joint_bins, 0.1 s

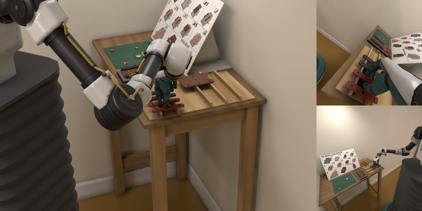R joints -4 42 109 65 -69 -37, 396 -328 28, 0 0 -100, 67 74 0, 22, tips 15 28 125, 24 65 126, 6 64 126, -10 40 66, -22 39 59. Torso joints 438. Base. Camera -885 -1052 851, 75 44 -50, 48 -87 -4

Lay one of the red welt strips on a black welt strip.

128 128 128 128 128 128 58 128 128 128 128 128 128 128 128 128 128 128 128 128 128 128 128 128 128 128
